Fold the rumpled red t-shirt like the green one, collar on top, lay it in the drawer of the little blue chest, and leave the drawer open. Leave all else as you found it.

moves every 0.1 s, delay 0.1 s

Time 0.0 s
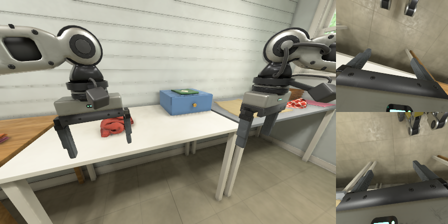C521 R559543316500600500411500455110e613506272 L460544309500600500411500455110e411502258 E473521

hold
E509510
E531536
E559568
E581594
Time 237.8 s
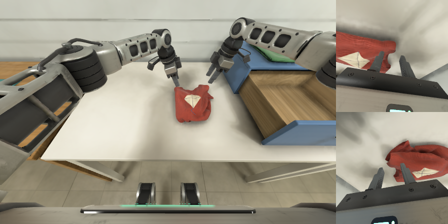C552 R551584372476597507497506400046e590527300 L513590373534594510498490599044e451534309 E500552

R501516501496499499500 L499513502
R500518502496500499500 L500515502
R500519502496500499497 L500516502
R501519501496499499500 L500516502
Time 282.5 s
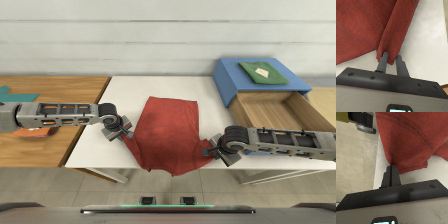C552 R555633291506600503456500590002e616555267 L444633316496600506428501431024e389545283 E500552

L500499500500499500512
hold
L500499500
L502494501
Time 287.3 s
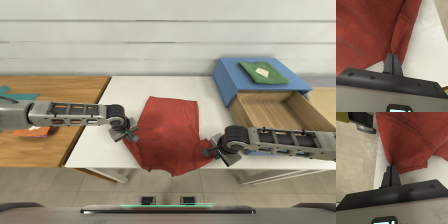C552 R555633291506600503456500590002e616555267 L452633314496600506419501442003e393546287 E500552

L497490497501498498500
L496488496502498498500
L496487496503498497500e489490491
L494487494503496496500
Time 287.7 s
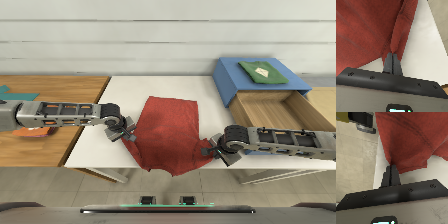C552 R555633291506600503456500590002e616555267 L451629313499600508420504440003e390545284 E500552

L491489491504495495500
L489491489505494494500
L488493488506493493500
L487499487506492493500
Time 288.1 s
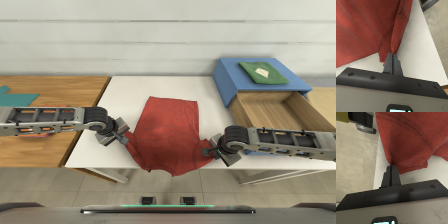C552 R555633291506600503456500590002e616555267 L446624309506599515426515434003e383541276 E500552

L487504487506492494500
L488507488507493494500
L488508488507493494500
L490509489506495495500
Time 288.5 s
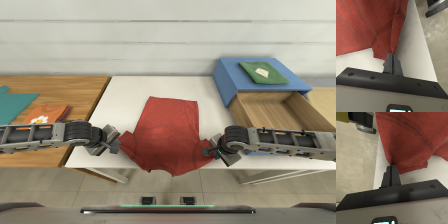C552 R555633291506600503456500590002e616555267 L441626303513596526436528429003e376540263 E500552

L492509492506496495500
L493509494505496496500
L494509494504497497500
L495509494504498497500
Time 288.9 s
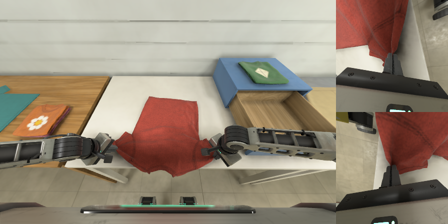C552 R555633291506600503456500590002e616555267 L437630300518592535443538427003e373540255 E500552

L496507495503498498500
L497504498502499499500
L499501500
hold
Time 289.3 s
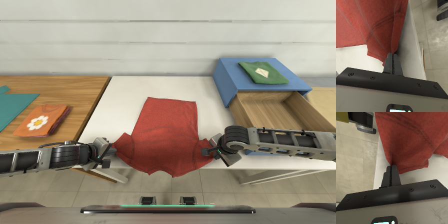C552 R555633291506600503456500590002e616555267 L436632298519590539445543428003e372541252 E500552

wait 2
R500500500500500500510 L500500500500500500510
R500500500500500500507 L500500500500500500507
hold
L500499500
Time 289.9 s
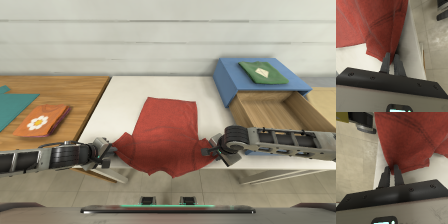C552 R555633291506600503456500590008e616555267 L436632298519590539445543428009e372540252 E500552

R500500500500500500509 L500499500500500500509
hold
R500499500500500500508 L500499500500500500508
hold
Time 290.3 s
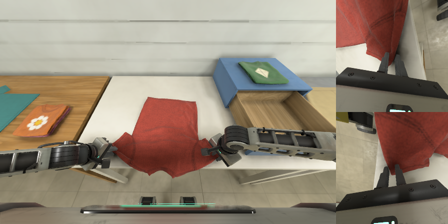C552 R555633291506600503456500590018e616555267 L436632298519590539445543428018e372540252 E500552

R500499500500500500503 L500498500500500500503
R500493500 L500493500499500500500
R499485501e502492503 L500486500498501501503
R499479502500499499500 L499480499497502502500
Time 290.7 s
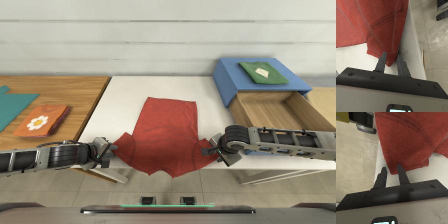C552 R555632291506600503456500590029e617554267 L436630298519590538445542428029e372540251 E500552

R499475502500498499505 L499478499497503503500
R499474502500498499500 L499478500497503503500
R499476503500498499500 L500479500497504503503
R497480506501497499500 L501483501498506502500
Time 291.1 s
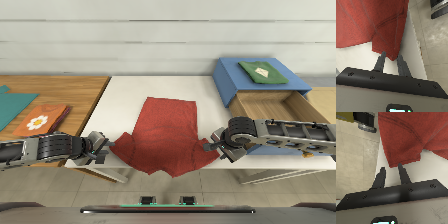C552 R555621292507600504454500589034e618550268 L436621298517593533441537428032e371536248 E500552

R494484510502496498500 L503487502499509502500
R492486513502496498500 L504488504500511503500
R491486515502496498500 L504489506500512503500
R491486517503495498500 L505489507500513503500
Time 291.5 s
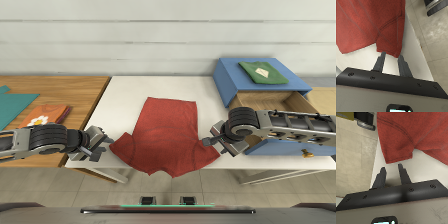C552 R553614296509599506449499586034e616549272 L437614299517594530431533436035e371534248 E500552

R489486518503495497500 L506489507500514503500
R488486519503494497500e487495520 L506489507500515503500
R488486521503494497503 L505490508501515503503
R488486522503494497500 L506490509501516504500
